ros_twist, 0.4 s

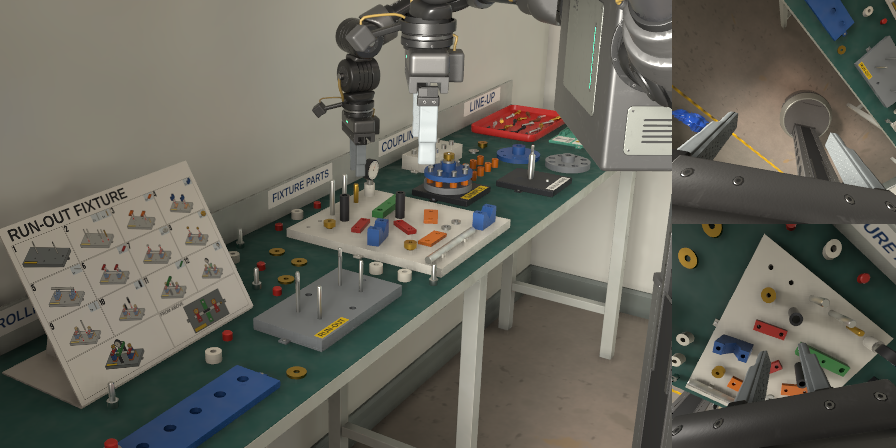R 481 -507 131, 0 0 -100, 25 -97 0, 36. L 400 330 442, 0 0 -100, 0 -100 0, 110. Base. Camera 486 1482 781, 2 -93 -37, -100 -2 0

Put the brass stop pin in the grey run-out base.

right_twist: {linear: {x: 0.005, y: -0.227, z: -0.034}, angular: {x: 0.00, y: 0.01, z: 0.22}}
right_gripper: {position: 0.036}
left_twist: {linear: {x: 0.000, y: 0.000, z: 0.000}, angular: {x: 0.00, y: 0.00, z: 0.00}}
left_gripper: {position: 0.110}
cmd_vel: {linear: {x: 0.000, y: 0.000}, angular: {z: 0.000}}
